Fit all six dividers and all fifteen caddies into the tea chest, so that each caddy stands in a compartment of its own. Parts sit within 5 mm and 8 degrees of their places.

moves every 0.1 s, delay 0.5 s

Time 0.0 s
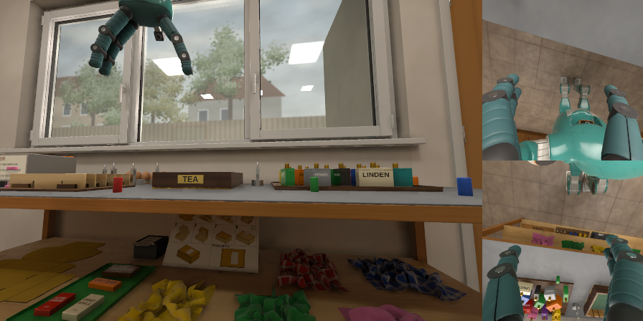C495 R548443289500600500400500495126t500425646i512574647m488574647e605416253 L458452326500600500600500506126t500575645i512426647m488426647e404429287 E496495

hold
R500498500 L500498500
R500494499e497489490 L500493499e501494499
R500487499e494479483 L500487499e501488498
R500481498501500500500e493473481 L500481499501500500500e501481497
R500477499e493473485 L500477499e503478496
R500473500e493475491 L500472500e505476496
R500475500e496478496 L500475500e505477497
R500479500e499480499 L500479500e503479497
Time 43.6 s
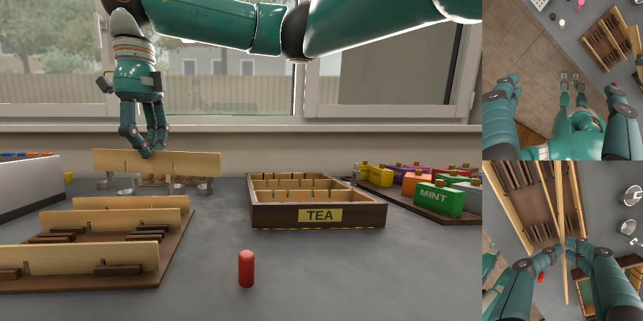C509 R458510335501600509522491597000t500493645i512509646m488509647e530456342 L406448269500600500570500571126t500575645i512426647m488426647e400424202 E454509

R534500518500520500500e532495497
R534500518500519500500e533493494
R534500518500519500500t500529481i500475486m500474485
R534501518500519500500
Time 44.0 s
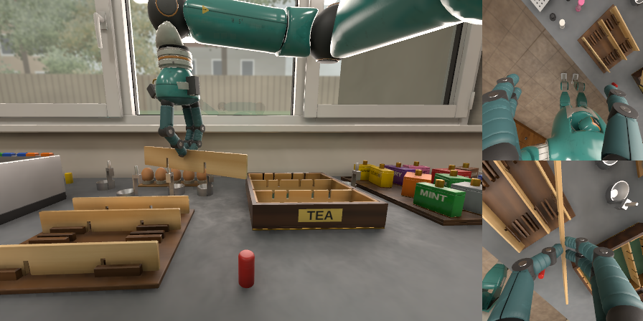C509 R473510343503600509548491587000t500493645i512509646m488509647e545456343 L406448269500600500570500571126t500575645i512426647m488426647e400424202 E454509

R534499518501519500500
R534500518501519500500
R534500518500519500500
R534500518500519500500
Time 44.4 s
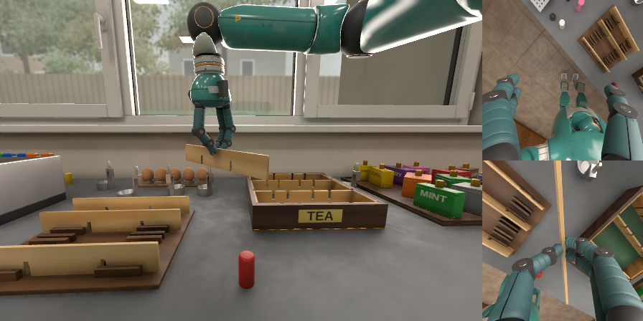C509 R488511350504600507571492570000t500493645i512509646m488509647e559454342 L406449269500600500570500571126t500575645i512426647m488426647e400424202 E454509

R534500518501520500500
R534500518501520500500
R535500518500519500500
R535502517500517500500
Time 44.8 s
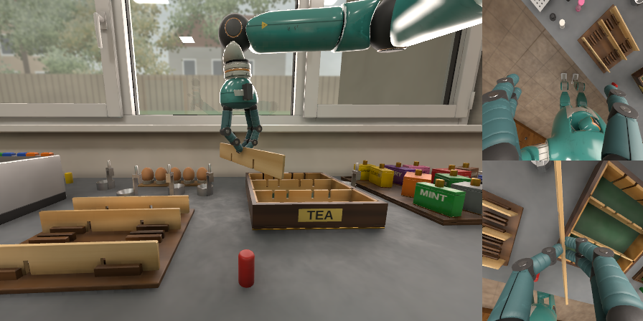C509 R503510358506600507588491547000t500493645i512509646m488509646e571453338 L406448269500600500570500571126t500575645i512426647m488426647e400424202 E454509

R531511516501514500500
R525520514501509499500
R516525509500505499500
R506523503
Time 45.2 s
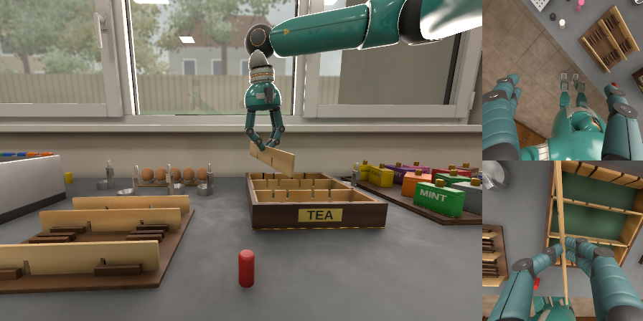C509 R518510366508600505598492519000t500493645i512509646m488509646e581451334 L406448269500600500570500571126t500575645i512426647m488426647e400424202 E454509

R501514500
R500506500
hold
hold
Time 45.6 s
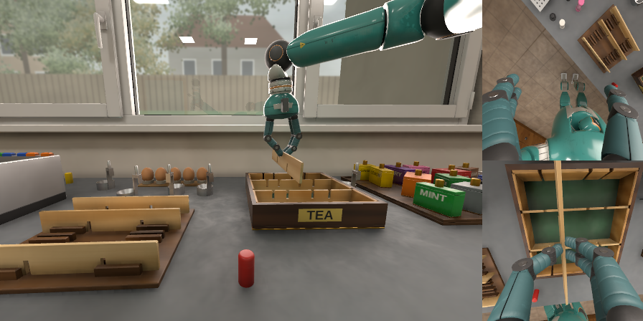C509 R530516372509599505600491501000t500493645i512509646m488509646e588451330 L406448269500600500570500571126t500575645i512426647m488426647e400424202 E454509

hold
hold
hold
hold
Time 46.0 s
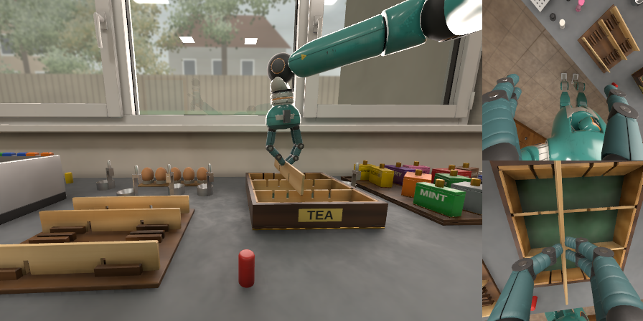C509 R531522372509600504600491501000t500493645i512509646m488509646e588451330 L406448269500600500570501571126t500575645i512426647m488426647e400424202 E454509

hold
R498504501500500499500
R496508502501500498500
R497509501
R499507500500500499500
R500506500
R500505500
R500504499
R500504498
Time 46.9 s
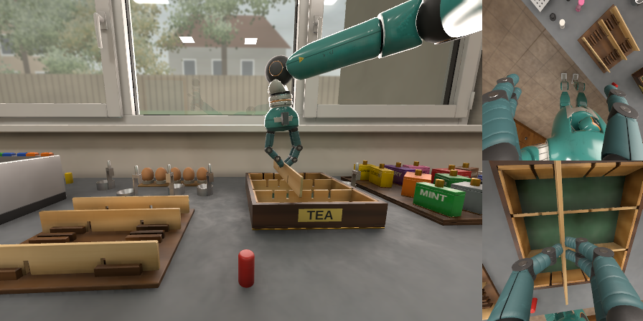C509 R530523373510599505599490501000t500493645i512509646m488509646e587452331 L406448269500600500570501571126t500575645i512426647m488426647e400424202 E454509

R500504499498500500500
R500504501497500500500
R500506501
R500508501498500500500
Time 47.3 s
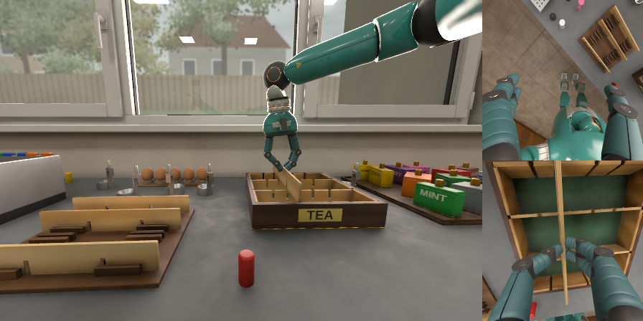C509 R530526373511599505599489501000t500493645i512509646m488509646e586453331 L406448269500600500570501571126t500575645i512426647m488426647e400424202 E454509

R500511501
R499513501
R500515500
R500516500
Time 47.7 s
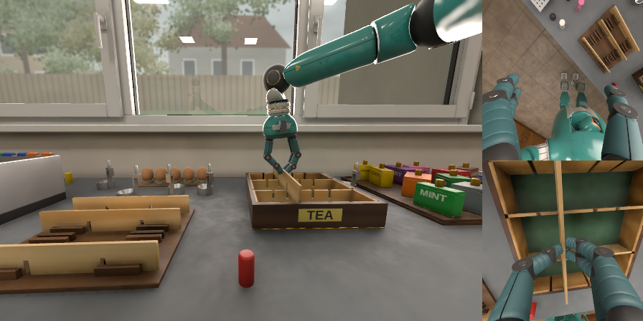C509 R530528372511599503599489501000t500493645i512509646m488509646e586454332 L406448269500600500570501571126t500575645i512426647m488426647e400424202 E454509

R499514500
R499511500t500522487i500480490m500480490
Rt500508496i500493497m500493497
Rt500499500i500501500m500501500
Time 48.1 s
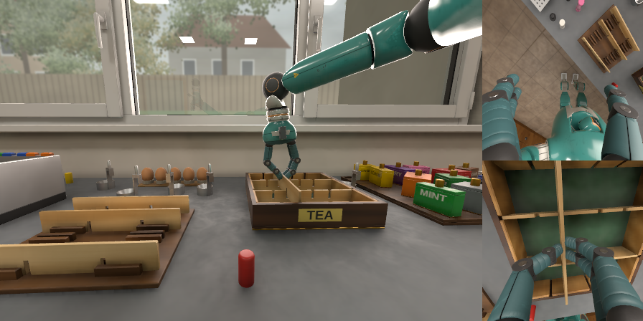C509 R530532373511599501599489501000t500493645i512509646m488509646e584455333 L406448269500600500570501571126t500575645i512426647m488426647e400424202 E454509

Rt500498500i500502500m500502500
Rt500497500i500503500m500503500
R500500501t500496500i500503500m500503500
Rt500494500i500504500m500504500
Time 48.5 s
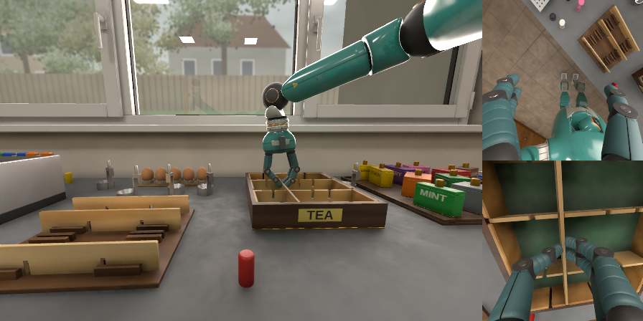C509 R530538373511599501599489501000t500493645i512509646m488509646e583456334 L406448269500600500570501571126t500575645i512426647m488426647e400424202 E454509

R500500500i500502500m500502500
hold
hold
hold
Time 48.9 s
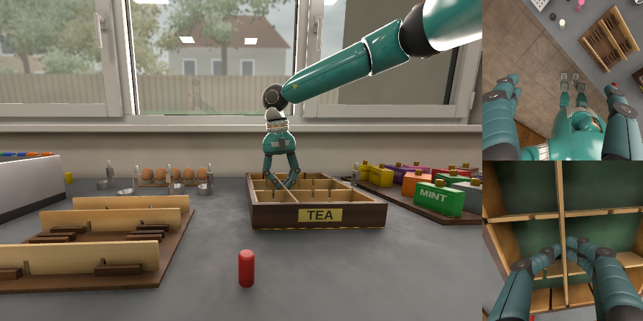C509 R530539373511599501599489501004t500491645i512512647m488512647e583457334 L406448269500600500570501571126t500575645i512426647m488426647e400424202 E454509

hold
R500489500
R499476500
R495462499
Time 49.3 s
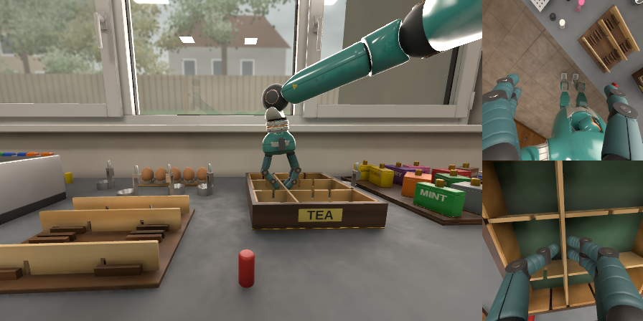C509 R530539373511599501599489501013t500485645i512515647m488515647e583457334 L406448269500600500570501571126t500575645i512426647m488426647e400424202 E454509

R488457496499499500500e497490499
R473464493499497500500
R461477491500493500500
R458490490500488499500
R461496491500484500500
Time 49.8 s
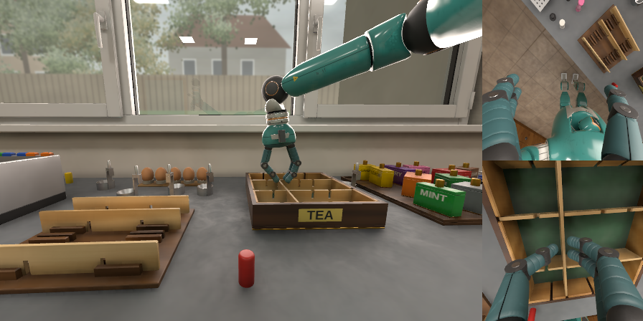C509 R530532373511599501599489501013t500485645i512515647m488515647e584455333 L406448269500600500570501571126t500575645i512426647m488426647e400424202 E454509

R464500491500481500500
R465500491500480501500
R464500491500480501500
R465500492500481500500e473502508
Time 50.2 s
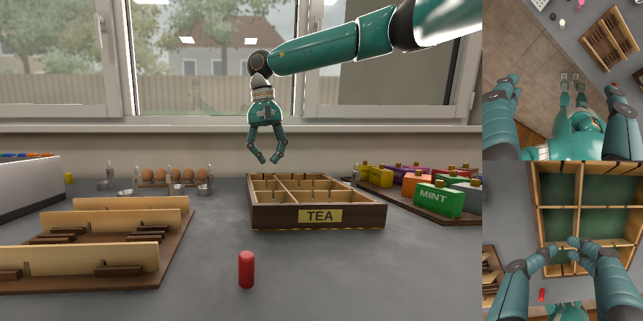C509 R517519370511599501599489509013t500485645i512515647m488515647e579454335 L406449269500600499570501571126t500575645i512426647m488426647e400424202 E454509

R465500492500481500500e472501506
R465500492500481501500
R466500492500481501500
R466499492500481500500
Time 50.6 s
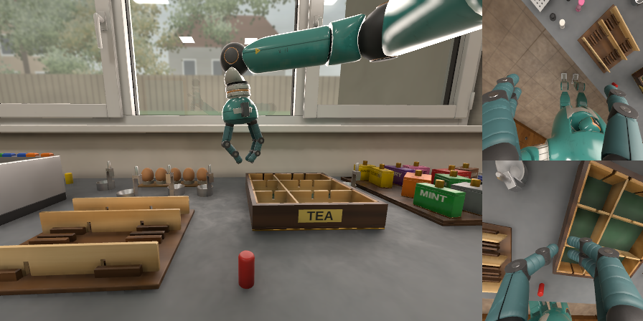C509 R499518366510599505591489539013t500485645i512515647m488515647e565457341 L406449269500600500570501571126t500575645i512426647m488426647e400424202 E454509

R465500491500481500500
R465500491500481501500
R465500492500481501500
R465500492500481500500
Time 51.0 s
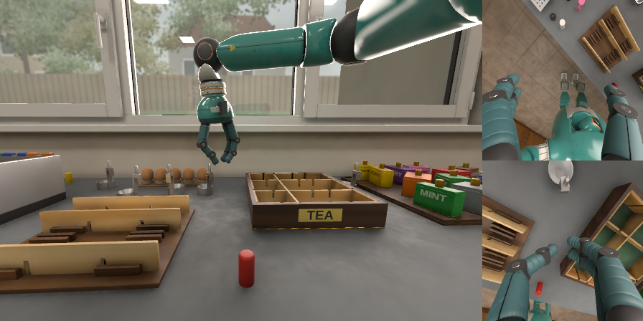C509 R484518362508599507577490563013t500485645i512515647m488515647e553458343 L406448269500600500570501571126t500575645i512426647m488426647e400424202 E454509

R465500492500481500500
R465499492499481501500
R465499492499481501500
R466500491500481500500
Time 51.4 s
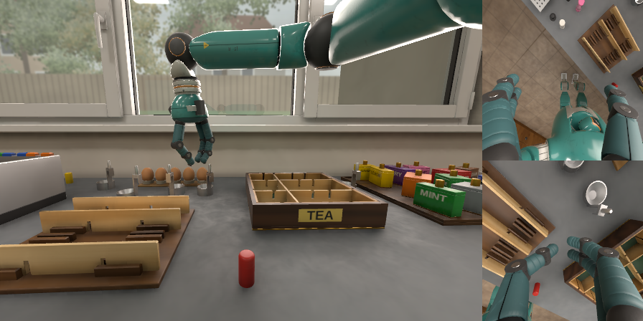C509 R471518359506600508559490580013t500485645i512515647m488515647e543459344 L406448269500600500570501571126t500575645i512426647m488426647e400424202 E454509

R465500491500480500500
R464501492500481501500
R464505492500484501500
R466511492500488500500
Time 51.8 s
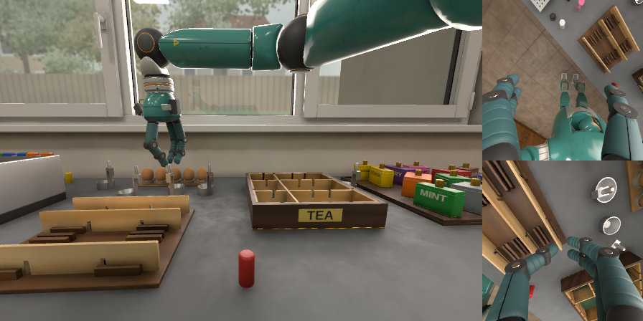C509 R455518356503600508533491594013t500485645i512515647m488515647e530461343 L406448269500600500570501571126t500575645i512426647m488426647e400424202 E454509

R476517494501493500500
R489520498
R497515500
hold
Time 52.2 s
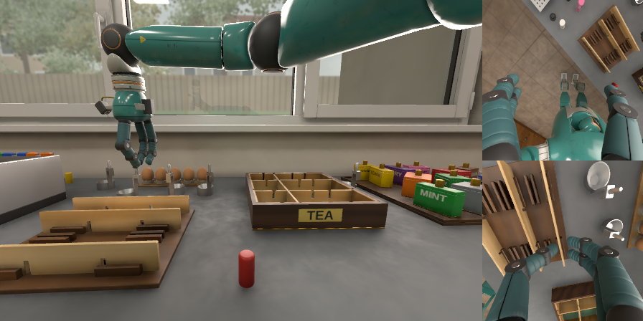C509 R438519352500600508503492600013t500485645i512515647m488515647e512463338 L406448269500600500570501571126t500575645i512426647m488426647e400424202 E454509

hold
hold
hold
hold
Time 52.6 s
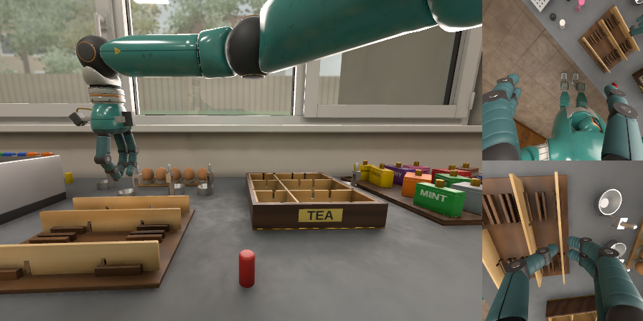C509 R432526350500600509497491600013t500485645i512515647m488515647e506466335 L406448269500600500570501571126t500575645i512426647m488426647e400424202 E454509

R500501500
hold
R500500500
hold
R501501500
R503510500e503501502
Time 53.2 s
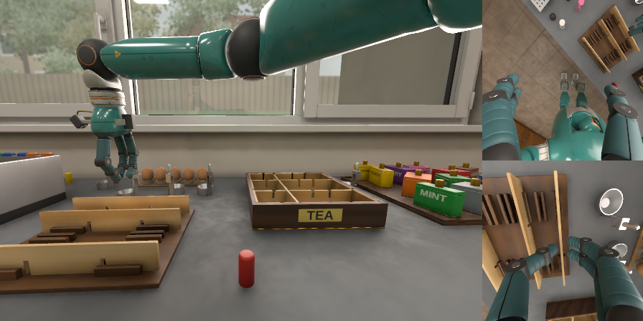C509 R432526350500600509497491600013t500485645i512515647m488515647e506467335 L406448269500600500570501571126t500575645i512426647m488426647e400424202 E454509

R506519500
R507523500
R505522500499499500500
R503519500
R501515500t500504501i500495500m500495500
R500509500m500494500
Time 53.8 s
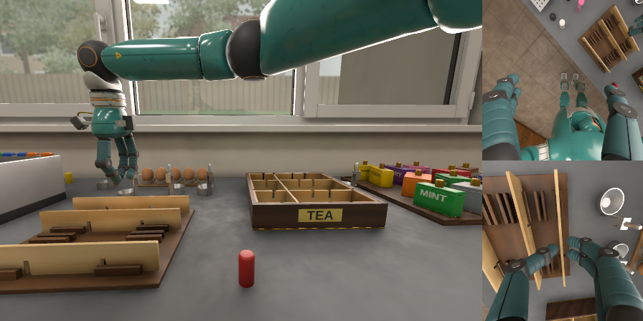C509 R432528350500600509497491600013t500485645i512515647m488515647e507467335 L406448269500600500570501571126t500575645i512426647m488426647e400424202 E454509

Rt500505500i500495500m500494500
R500501500t500506500i500494500m500494500
Rt500506500i500494500m500494500
Rt500502499i500499499m500498499
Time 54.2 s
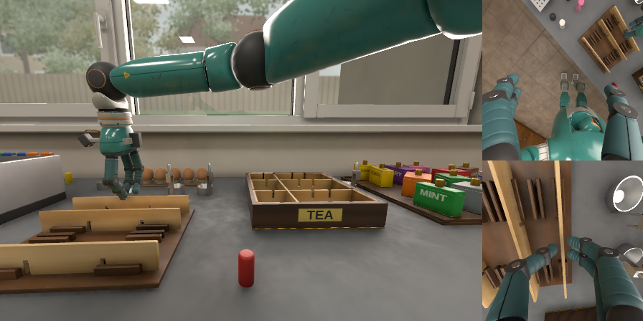C509 R434537350500600508497492600013t500485645i512515647m488515647e509471336 L406448269500600500570501571126t500575645i512426647m488426647e400424202 E454509

Rt500513493i500490495m500489494
Rt500524485i500481490m500480489
Rt500531479i500475486m500474485
R500498499
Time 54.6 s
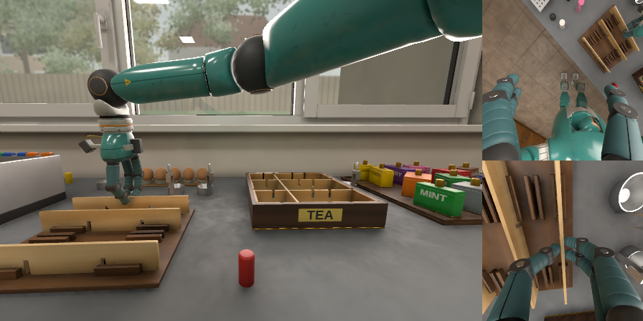C509 R434539350500600508496492600003t500489646i512509647m488509647e509472336 L406448269500600500570501571126t500575645i512426647m488426647e400424202 E454509

R500488499i500475486m500474485
R500476500
R500462500
R503453501
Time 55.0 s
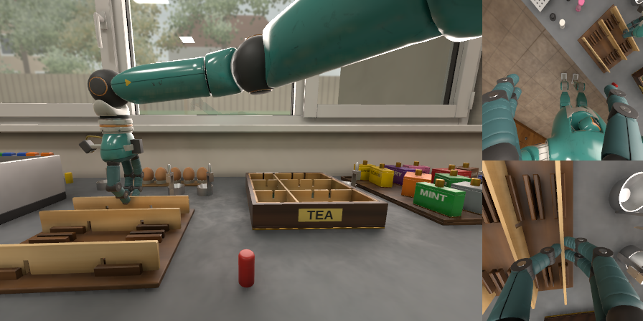C509 R434539350500600508496492600000t500491645i512508647m488508647e509472336 L406448269500600500570501571126t500575645i512426647m488426647e400424202 E454509

R511450503
R521455505500501499500
R532469508500506499500
R539484511500511500500
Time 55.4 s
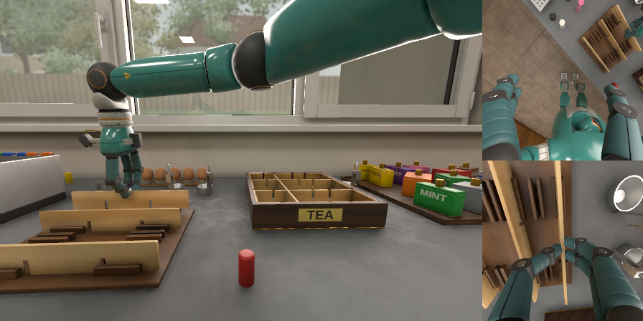C509 R434534350500600508496492600000t500492645i512508646m488508647e509470336 L406448269500600500570501571126t500575645i512426647m488426647e400424202 E454509

R537495510500515500500
R533499509500518500500
R530500508500519500500
R530500508500519500500
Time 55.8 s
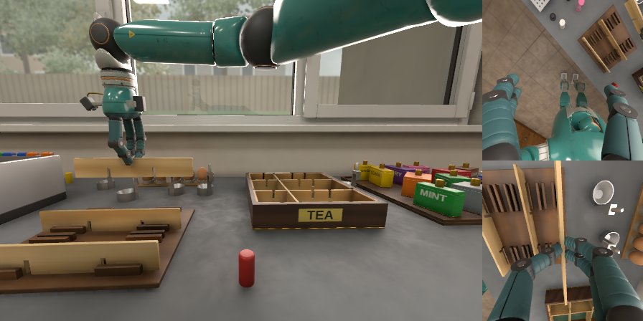C509 R439515351500600509497491600000t500492645i512508646m488508647e513460338 L406448269500600500570500571126t500575645i512426647m488426647e400424203 E454509

R530500508500519501500
R531501508499519501500
R531501508499519500500
R530500508500519500500e525495500
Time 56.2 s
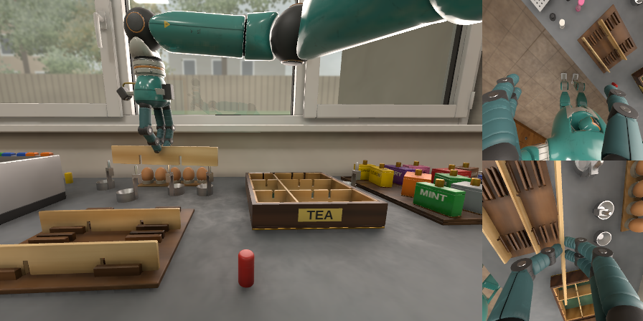C509 R454510355501600509518491598000t500492645i512508646m488508647e528457342 L406448269500600500570500571126t500575645i512426647m488426647e400424202 E454509

R530500509500519500500e525494499
R530500508500519500500
R530500508500519500500
R530499508501519500500
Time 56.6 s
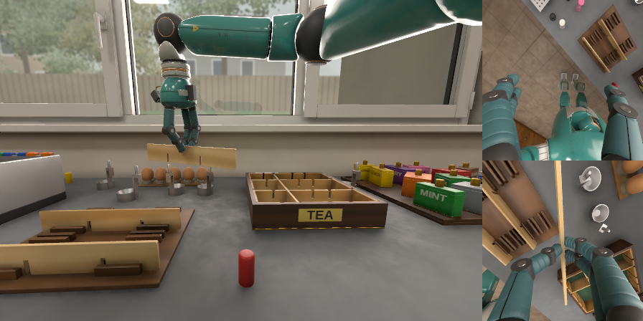C509 R468510359502600508545492589000t500492645i512508646m488508647e540457344 L406448269500600500570500571126t500575645i512426647m488426647e400424202 E454509

R531500508501519500500
R531500508500519500500
R530500509500518500500
R530500508500518500500
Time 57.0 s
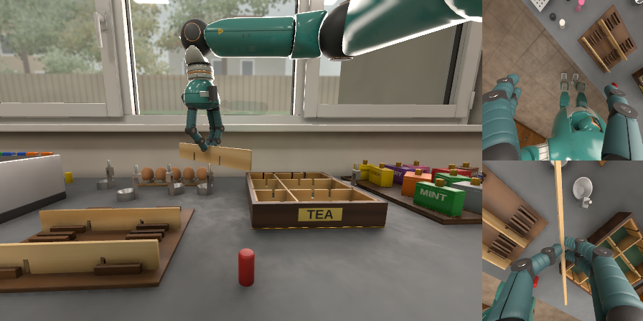C509 R481510362504600507568492573000t500492645i512508646m488508647e552455343 L406448269500600500570500571126t500575645i512426647m488426647e400424203 E454509

R530500508500519500500
R530500508500519500500
R531500509501519500500
R531502509501518499500
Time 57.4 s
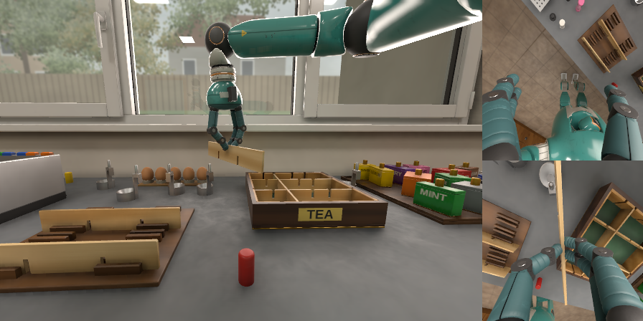C509 R494510366506600507586492551000t500492645i512508646m488508647e563454341 L406448269500600500570500571126t500575645i512426647m488426647e400424203 E454509

R529511508500515499500
R524521507500511500500
R515525504500506500500
R506523502
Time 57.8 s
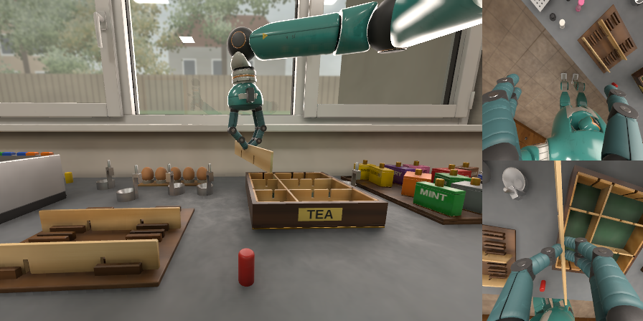C509 R507510369507600505596492525000t500492645i512508646m488508647e572453338 L406448269500600500570500571126t500575645i512426647m488426647e400424203 E454509

R501514501
R500506500
hold
Rt500529482
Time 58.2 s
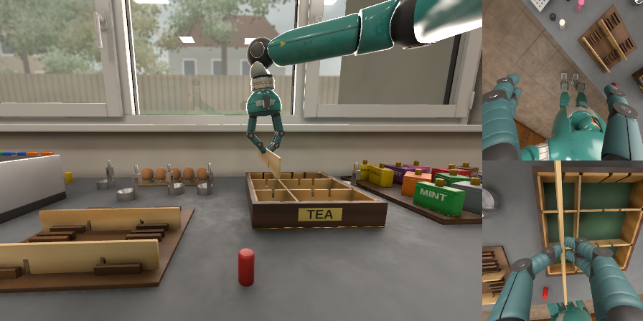C509 R519514372509600504600491503000t500492645i512508646m488508647e580452335 L406448269500600500570500571126t500575645i512426647m488426647e400424203 E454509

hold
hold
hold
hold
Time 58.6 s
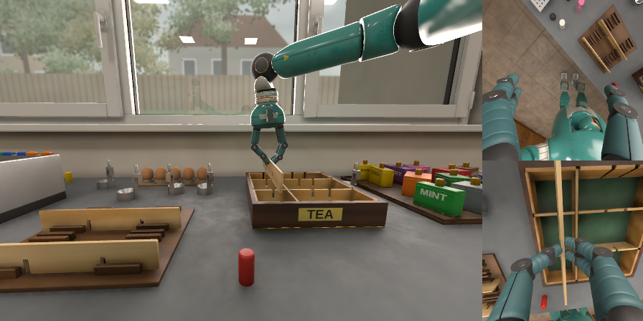C509 R521521373509600504600491501000t500492645i512508646m488508647e581454335 L406448269500600500570501571126t500575645i512426647m488426647e400424203 E454509

hold
R500505500501500499500
R500509500501500497500
R500509499
R500507500
R500506500
R500505499
R500504499
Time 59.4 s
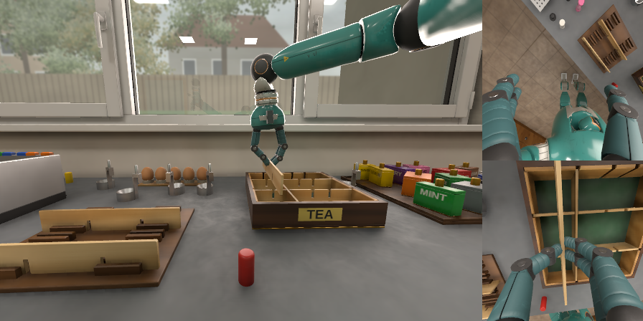C509 R521523373511599505599489501000t500492645i512508646m488508647e580454335 L406448269500600500570501571126t500575645i512426647m488426647e400424203 E454509

R500504499
R500504499498500500500
R500505500497500500500
R500507501i500474485m500473485e495498502
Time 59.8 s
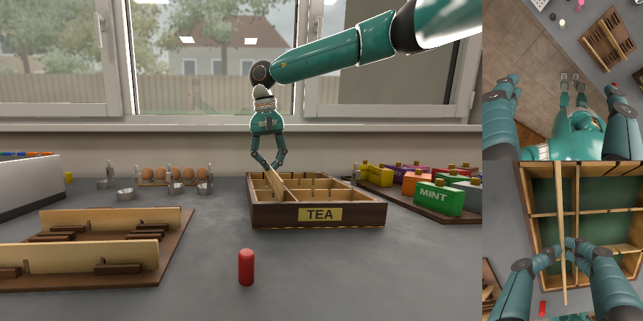C509 R521525373511599505599488501000t500492645i512508646m488508647e580455335 L406448269500600500570501571126t500575645i512426647m488426647e400424203 E454509

R500508502498500500500e496499502
R499510501
R500514500
R500515501
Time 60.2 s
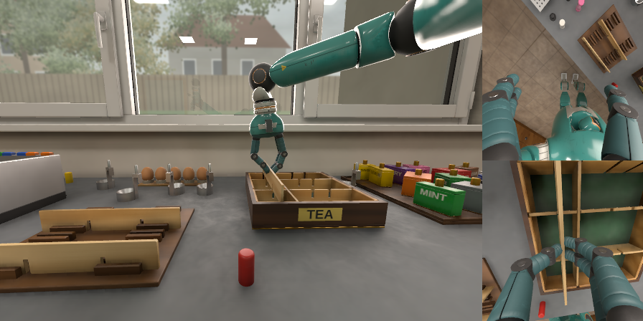C509 R521527372511599503599489501000t500492645i512508646m488508647e580455336 L406448269500600500570501571126t500575645i512426647m488426647e400424203 E454509

R500516501
R500514500
R500510500t500522487i500480489m500479489
R500505500t500508496i500493497m500493497
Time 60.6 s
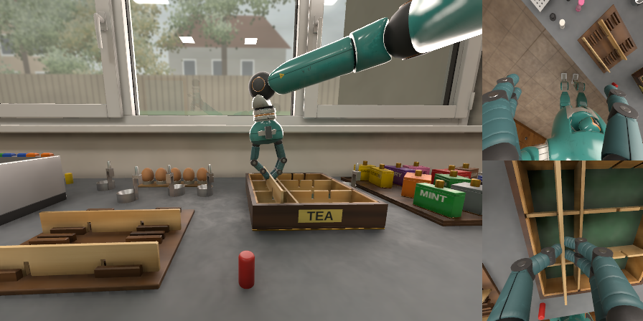C509 R521532373512599501599488502000t500492645i512508646m488507647e578456336 L406449269500600500570501571126t500575645i512426647m488426647e400424202 E454509

Rt500499500i500501500m500501500
Rt500498500i500502500m500502500
Rt500497500i500503500m500503500
Rt500496500i500504500m500504500
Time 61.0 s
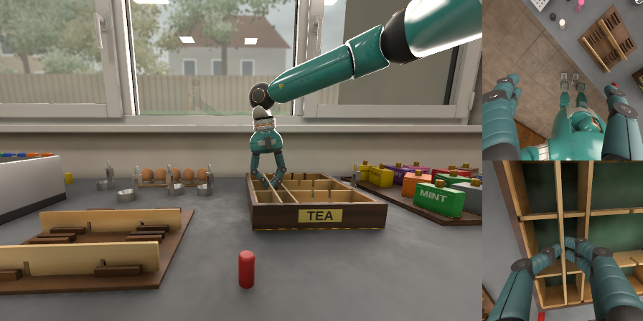C509 R521538373512599501599488502000t500492645i512508646m488507647e577458337 L406449269500600500570501571126t500575645i512426647m488426647e400424202 E454509

Rt500495500i500504500m500505500
Rt500497500
Rm500502500
hold
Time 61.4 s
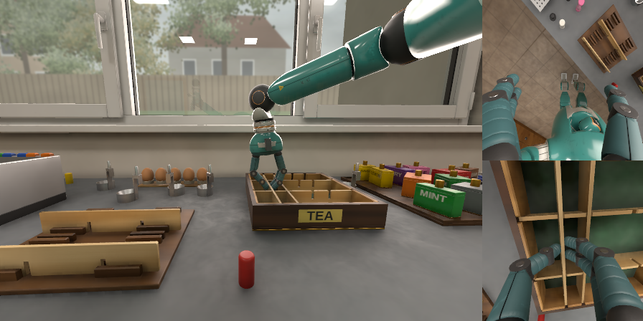C509 R521539373511599501599489502003t500489645i512510647m488510647e577458337 L406449269500600500570501571126t500575645i512426647m488426647e400424202 E454509

hold
hold
R500489500
R499476499
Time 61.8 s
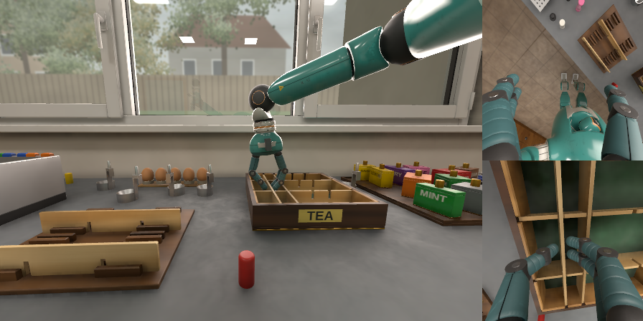C509 R521539373511599501599489502012t500485645i512514647m488515647e577458337 L406449269500600500570501571126t500575645i512426647m488426647e400424202 E454509

R495464497
R489458495
R478464489500503500500
R468476483499506500500
R466488482499511500500
R467496484500516500500e476501508
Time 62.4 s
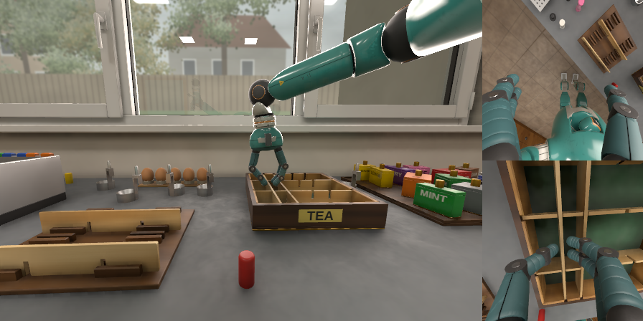C509 R521534373511599501599489502012t500485645i512514647m488515647e578457337 L406449269500600500570501571126t500575645i512426647m488426647e400424202 E454509

R470500485500519500500e477501507
R472500485500519500500e478501506
R473499486500519500500e479501505
R472500486500519501500
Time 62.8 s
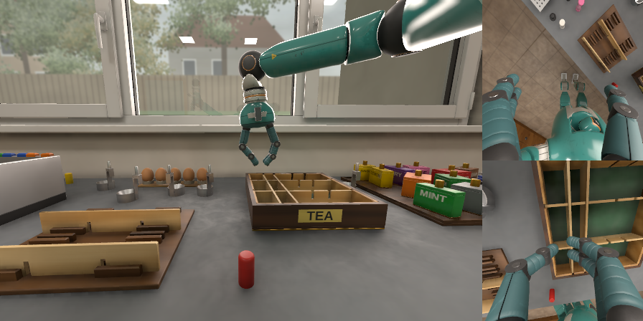C509 R510519367511599500599489495012t500485645i512514647m488515647e572455339 L406449269500600500570501571126t500575645i512426647m488426647e400424202 E454509

R472501486499519501500
R472500486499519500500
R472500486500519500500
R472500485501519501500
